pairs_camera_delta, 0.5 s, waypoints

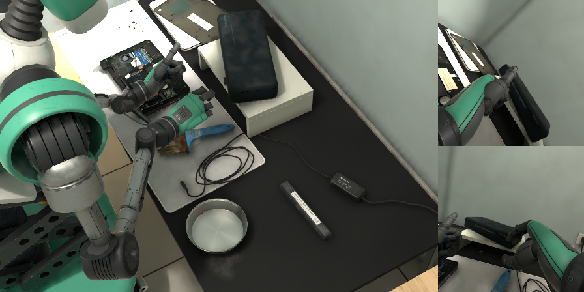R -50 -113 1684, 31 -16 94, 69 -64 -34, 32, tips 15 23 125, 24 70 125, 6 70 125, -10 40 66, -21 39 59. L -73 -204 1777, 99 1 -10, -7 81 -58, 0, tips 67 -94 80, 23 -42 60, 6 -41 60, -12 -35 47, -29 -43 56. Camera 1412, -6 -60 -79

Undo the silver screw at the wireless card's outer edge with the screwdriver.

R: position x=+0 y=-1 z=+1 rotation rx=-0.1 ry=+0.0 rz=+0.0 grip=-1 thumb thumb_x=+0 thumb_y=+0 thumb_z=-1 index index_x=+0 index_y=+0 index_z=+0 little little_x=+0 little_y=+0 little_z=+0 | L: position x=-10 y=+20 z=-13 rotation rx=-0.1 ry=+14.2 rz=+16.4 thumb thumb_x=-2 thumb_y=-1 thumb_z=+0 index index_x=+0 index_y=-3 index_z=-4 middle middle_x=+0 middle_y=-3 middle_z=-5 ring ring_x=+0 ring_y=-2 ring_z=-1 little little_x=+0 little_y=-1 little_z=-1
